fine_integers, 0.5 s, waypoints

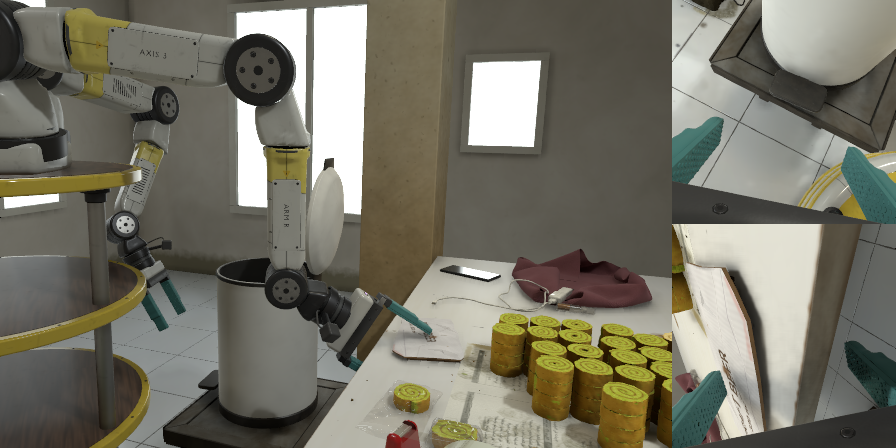R 702 -354 573, 80 -24 -54, -52 16 -84, 110. L 373 232 494, 41 -23 -88, -50 -87 0, 110. Camera 191 -1103 965, 43 89 -17, 90 -43 2
70237,-35441,57267,-13984,18866,-10191,10979,37274,23210,49408,28367,-7590,7095,10983

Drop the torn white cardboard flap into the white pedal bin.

68686,-33875,56185,-13971,18884,-10205,10979,37283,23226,49393,28362,-7588,7097,10983
